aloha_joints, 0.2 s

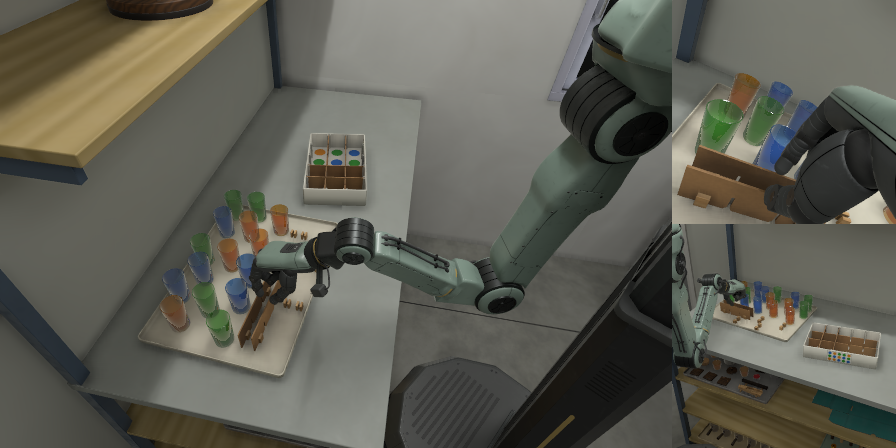R joints -48 4 119 -14 -74 28, 472 388 90, 16 25 -96, 92 32 23, 4, tips 19 39 148, 21 73 150, 8 53 90, -13 48 80. Torso joints 632. Base. Camera -2 673 817, 50 -52 -69, -72 -70 1
[-0.830, 0.065, 2.084, -0.248, -1.283, 0.496, 0.04, 0.019, 0.039, 0.148, 0.021, 0.073, 0.150, 0.008, 0.053, 0.090, -0.013, 0.048, 0.080, 0.632, 0.000, 0.000, 0.000]

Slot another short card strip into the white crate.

[-0.829, 0.046, 2.059, -0.244, -1.238, 0.498, 0.04, 0.019, 0.039, 0.148, 0.021, 0.074, 0.149, 0.007, 0.053, 0.089, -0.013, 0.048, 0.080, 0.632, 0.000, 0.000, 0.000]
